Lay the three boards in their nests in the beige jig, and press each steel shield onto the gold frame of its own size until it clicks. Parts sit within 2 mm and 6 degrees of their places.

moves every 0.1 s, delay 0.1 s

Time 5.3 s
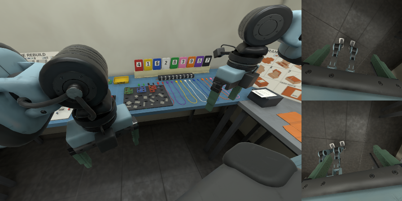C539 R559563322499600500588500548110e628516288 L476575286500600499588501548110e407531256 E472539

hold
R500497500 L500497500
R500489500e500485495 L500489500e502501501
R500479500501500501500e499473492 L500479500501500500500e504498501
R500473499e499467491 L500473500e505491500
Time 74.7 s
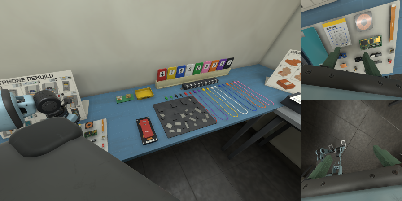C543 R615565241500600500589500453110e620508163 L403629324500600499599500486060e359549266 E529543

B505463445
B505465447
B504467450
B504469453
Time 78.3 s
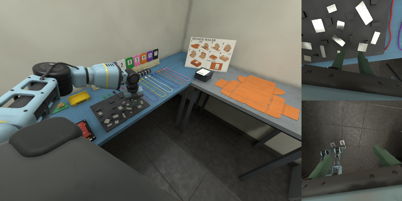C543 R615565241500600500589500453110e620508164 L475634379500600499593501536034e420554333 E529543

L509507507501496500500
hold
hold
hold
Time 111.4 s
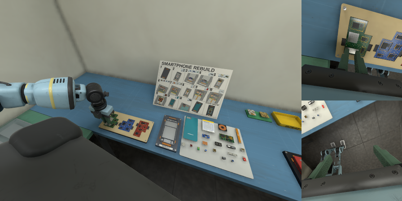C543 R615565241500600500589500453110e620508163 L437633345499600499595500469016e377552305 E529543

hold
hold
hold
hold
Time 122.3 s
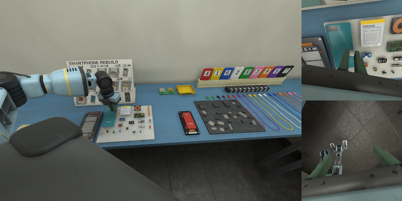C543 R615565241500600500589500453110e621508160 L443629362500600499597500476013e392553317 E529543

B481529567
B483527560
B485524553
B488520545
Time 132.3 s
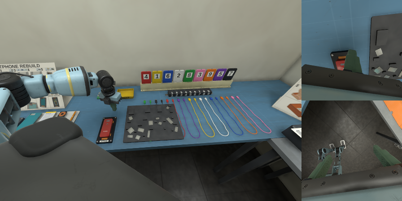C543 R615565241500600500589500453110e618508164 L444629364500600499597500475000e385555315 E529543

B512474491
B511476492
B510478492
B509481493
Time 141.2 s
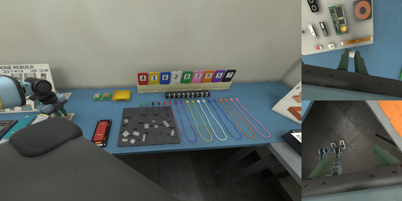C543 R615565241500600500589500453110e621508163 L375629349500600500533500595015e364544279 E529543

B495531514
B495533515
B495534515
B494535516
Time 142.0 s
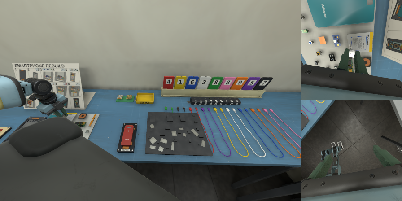C543 R615565241500600500589500453110e622508162 L375629349500600500533500595015e365544279 E529543

B494540518
B493540518
B493540518
B493540518
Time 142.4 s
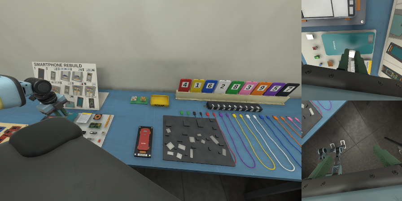C543 R615565241500600500589500453110e622508162 L375629349500600500533500595015e365544279 E529543

B493540518
B494541518
B494540518
B493540518
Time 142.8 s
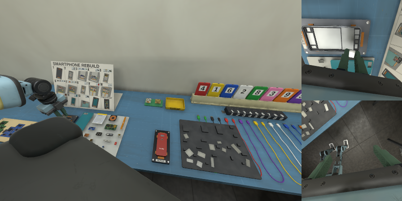C543 R615565241500600500589500453110e622508162 L375629349500600500533500595015e365544279 E529543

B493539518
B494538517
B494538517
B494537517
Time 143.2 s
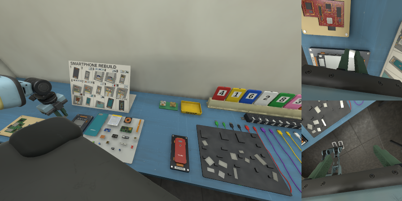C543 R615565241500600500589500453110e622508162 L375629349500600500533500595015e365544279 E529543

B494536516
B495534515
B495533515
B495532515
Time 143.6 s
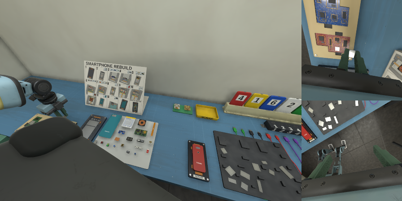C543 R615565241500600500589500453110e622508162 L375629349500600500533500595015e365544279 E529543

B495531514
B495529513
B495527512
B496525511
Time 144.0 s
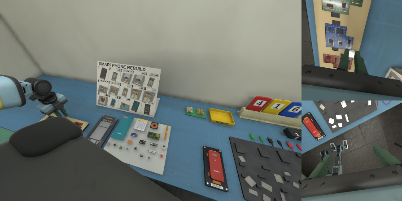C543 R615565241500600500589500453110e621508163 L375629349500600500533500595015e364544279 E529543

B497523510
B497521510
B497519509
B497517508
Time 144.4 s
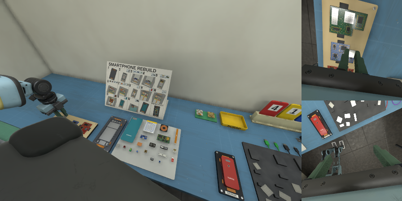C543 R615565241500600500589500453110e621508163 L375629349500600500533500595015e364544279 E529543

B498515507
B498513506
B498510504
B499508503
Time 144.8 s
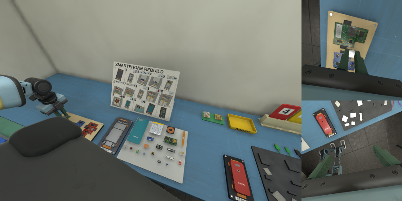C543 R615565241500600500589500453110e621508163 L375629349500600500533500595015e363544279 E529543

B499506503
hold
hold
hold
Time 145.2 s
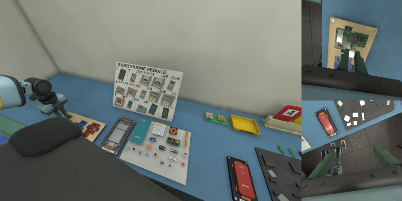C543 R615565241500600500588500453110e620508164 L375629349500600500533500595015e363544279 E529543

hold
hold
hold
L499507500
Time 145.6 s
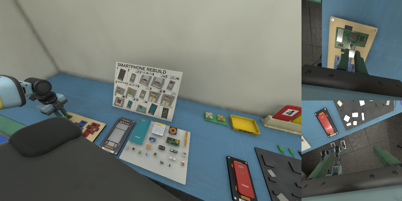C543 R615565241500600500589500453110e620508164 L375629349500600500533500595015e362544279 E529543

L499515499
L499519499
L499520500
L499515500
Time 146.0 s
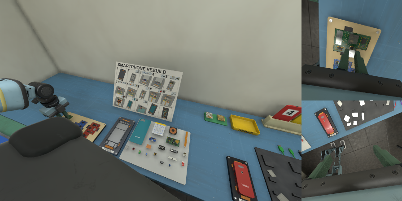C543 R615565241500600500589500453110e620508164 L374635349500600499533501595015e363545281 E529543

L500509500
hold
hold
hold
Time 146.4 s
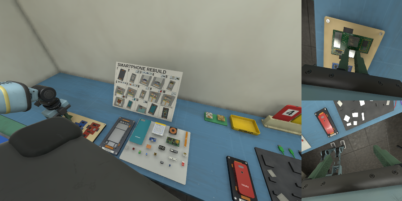C543 R615565241500600500589500453110e620508164 L374638349500600500533500595015e364546283 E529543

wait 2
L500502499499499500500
L500504499
L500504500
hold
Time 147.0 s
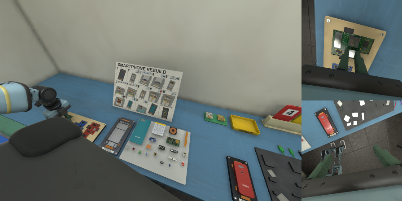C543 R615565241500600500589500453110e620508164 L374639349500600499532501595015e364546283 E529543

hold
L500501500500500500510
L500501500500500500504
hold
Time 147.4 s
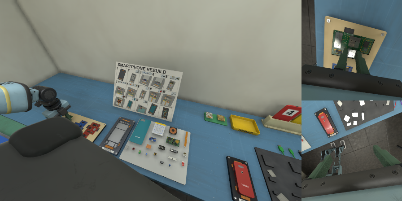C543 R615565241500600500589500453110e620508164 L374639349500600499532501595025e364546283 E529543

hold
L500499501
L500497501
L500496500
L500497500
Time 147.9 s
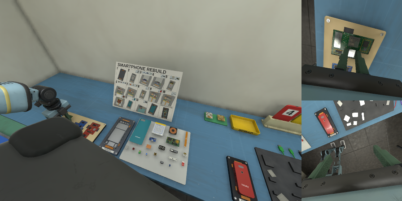C543 R615565241500600500589500453110e620508164 L374639349500600499532501595019e364546283 E529543

hold
hold
hold
L500500500500500500480
hold
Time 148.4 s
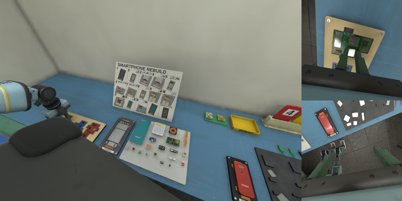C543 R615565241500600500589500453110e620508164 L374638349500600499532501595019e364546283 E529543

hold
hold
L500502500
L500505500
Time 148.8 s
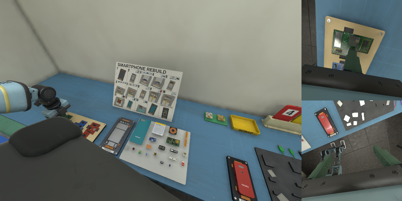C543 R615565241500600500589500453110e620508164 L374638349500600499532501595000e364546283 E529543

L500509500
L500511499
L500512499
L500513499
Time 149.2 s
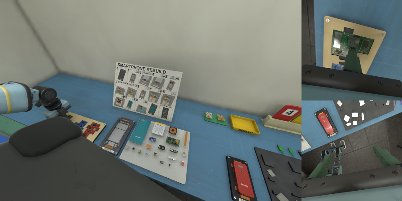C543 R615565241500600501589500453110e620508164 L374640350500600500531500595000e363546284 E529543

L500508499
L500498499
L499484500
L495468502
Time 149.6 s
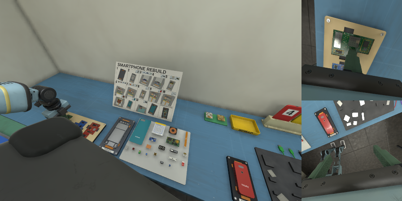C543 R615565241500600500589500453110e620508164 L374638348500600499532501595000e364546283 E529543

L495469501
L497484500
hold
hold
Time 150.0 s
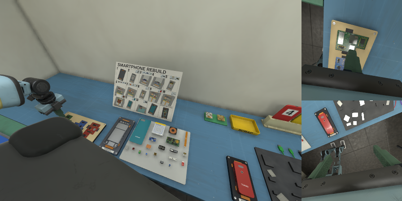C543 R615565241500600500589500453110e620508164 L372629349500600499532501595000e362544280 E529543

hold
B500499500
B500497498
B500495496
B500493494
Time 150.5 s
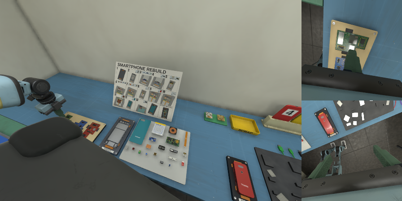C543 R615565241500600500588500453110e620508164 L373629349500600499532501595000e363544279 E529543

B500490493
B500487491
B500484489
B500482487
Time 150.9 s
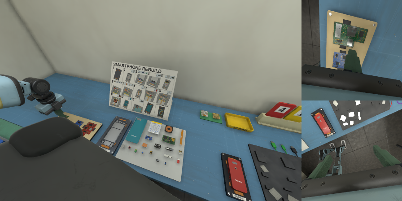C543 R615565241500600500588500453110e620508164 L373629349500600499532501595000e363544279 E529543

B500480486
B500478484
B500476482
B500474481
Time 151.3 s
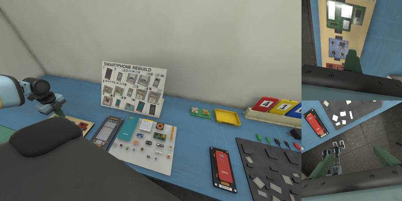C543 R615565241500600500589500453110e620508164 L373629349500600499532501595000e363544279 E529543

B500471480
B500469478
B500468477
B500467476
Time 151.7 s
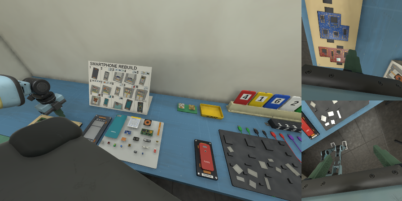C543 R615565241500600500588500453110e620508164 L373629349500600499532501595000e363544279 E529543

B500466475
B500464474
B500463473
B500462472
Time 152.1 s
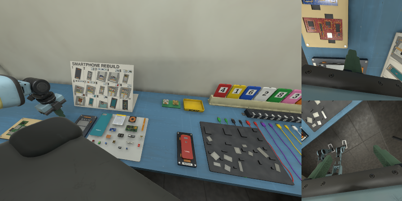C543 R615565241500600500589500453110e620508164 L373629349500600499532501595000e363544279 E529543

B499461472
L500500500 B499460472
B500460471
B500460471
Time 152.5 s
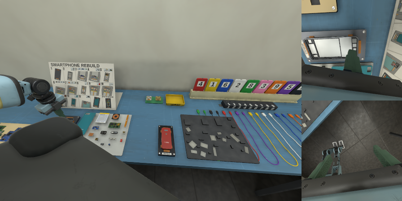C543 R615565241500600500589500453110e620508164 L373629349500600499532501595000e363544279 E529543

B500460471
B500460471
B499460471
B499460472
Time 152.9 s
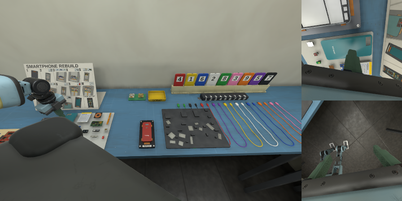C543 R615565241500600500589500453110e620508164 L373629349500600499532501595000e362544279 E529543

B500461472
B500462473
B500463473
B500464474
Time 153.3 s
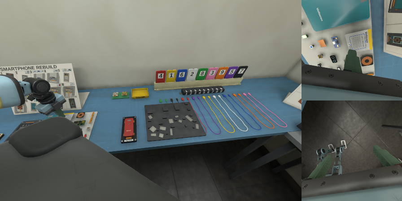C543 R615565241500600500589500453110e620508164 L372629349500600499532501595000e362544280 E529543

B500465475
B499467476
B499468477
B500470478
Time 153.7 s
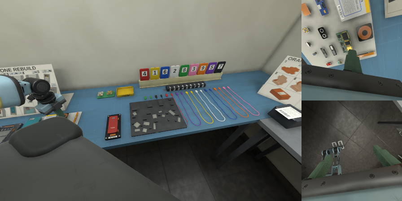C543 R615565241500600500589500453110e620508164 L372629349500600499532501595000e362544280 E529543

B500472480
B500474481
B500476483
B500478484
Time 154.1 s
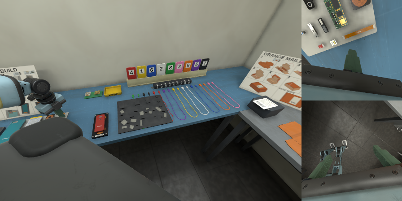C543 R615565241500600500589500453110e620508164 L372629349500600499532501595000e362544279 E529543

B500480486
B500482487
B501485489
B501488491
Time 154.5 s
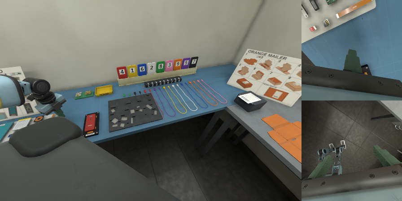C543 R615565241500600500589500453110e620508164 L372629349500600499532501595000e362544280 E529543

B500490493
B500493495
B500495497
hold
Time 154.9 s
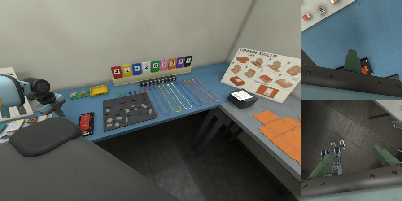C543 R615565241500600500589500453110e620508164 L372629349500600499532501595000e362544280 E529543

hold
hold
hold
hold
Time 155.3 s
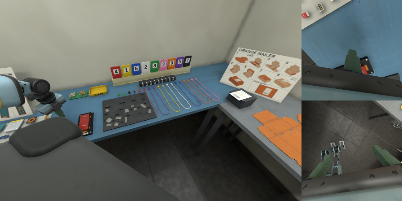C543 R615565241500600500589500453110e620508164 L373629349500600499532501595000e363544279 E529543

hold
L511500503500502500528
L523501507500504500500
L536502510500505500500
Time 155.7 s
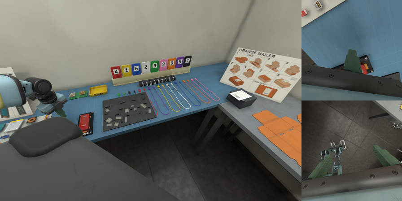C543 R615565241500600500589500453110e620508164 L376629350500600499534501594005e363544280 E529543

L544502513500505500500
L550501514500505500500
L552501515500505500500
L553502515500505500500
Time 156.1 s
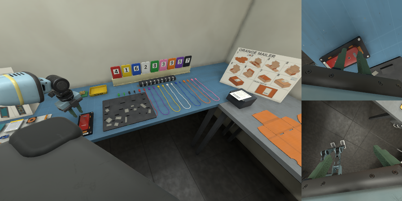C543 R615565241500600500589500453110e620508164 L395629356500600499541501591028e366547289 E529543

L553502515500505500500
L553502515500505500500
L553502516501505500500
L552502515500505499500
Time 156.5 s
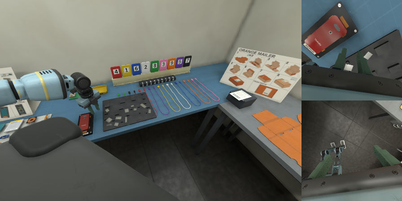C543 R615565241500600500589500453110e620508164 L418630363499600499547501588028e374552302 E529543

L552502515500505499500e529509530
L553501515500505500500e533507530
L553501515501505500500
L552502514500505500500
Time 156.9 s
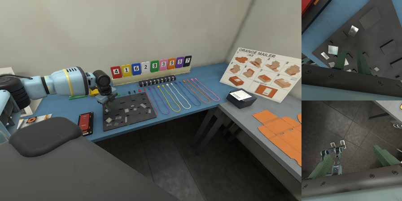C543 R615565241500600500589500453110e620508164 L441631369500600499554501584028e387556315 E529543

L552503514500505500500
L553502515500505500500
L552502515500505500500
L553502515501505500500
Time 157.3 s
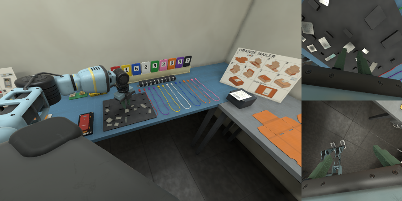C543 R615565241500600500589500453110e620508164 L463632376499600499560502580028e404561326 E529543

L551502515501505500500e548503515
L545506513500505500500e546503511
L538510511500504499500e541506507
L523515506
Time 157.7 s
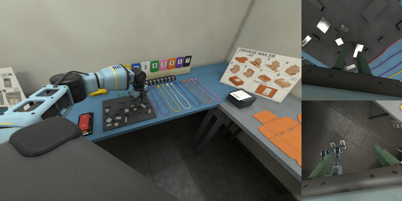C543 R615565241500600500589500453110e620508164 L484634382499600499566501575028e425563333 E529543

L509518502501501500500
L501516501
L500510500
L500505500
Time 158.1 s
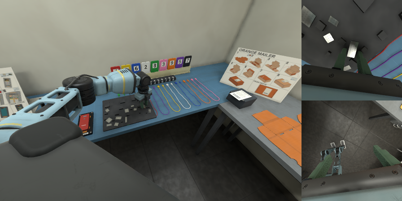C543 R615565241500600500589500453110e620508164 L488641383499600500567501574028e433566333 E529543

hold
hold
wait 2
L500501500500500500488
hold
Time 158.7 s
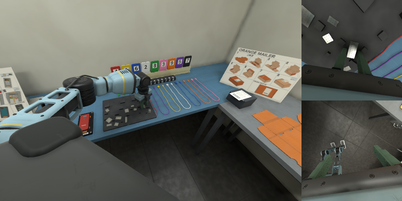C543 R615565241500600500589500453110e620508164 L488641383499600500567501574028e433567333 E529543

hold
hold
L500498500
L500493500500500500496
L494485497500498500500
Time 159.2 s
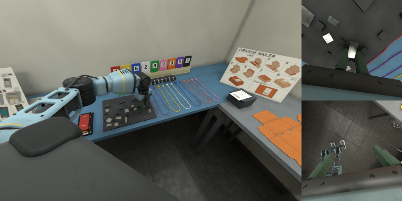C543 R615565241500600500589500453110e620508164 L488641383499600500567501574019e433567333 E529543

L482480493500496500500
L469481488500494500500
L460488484500493500500
L455494481499493500500e452491487
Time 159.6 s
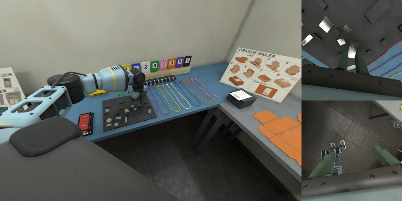C543 R615565241500600500589500453110e620508164 L479633379499600500562500579019e423563332 E529543

L453497481499493500500e453491484
L453496481500493500500e454491481
L453497480499493500500
L453496481499493500500
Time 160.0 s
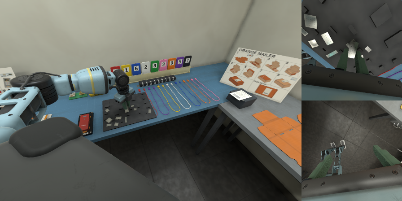C543 R615565241500600500589500453110e620508164 L459631371499600500553500585019e403560325 E529543

L453496481500493500500
L454496481500494500500
L456496482499494500500
L463497485499493500500
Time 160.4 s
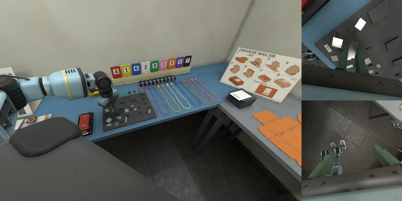C543 R615565241500600500589500453110e620508164 L439630362500600500545500589019e385556314 E529543

L472498488500493500500
L482499493500495500500
L492499497
hold
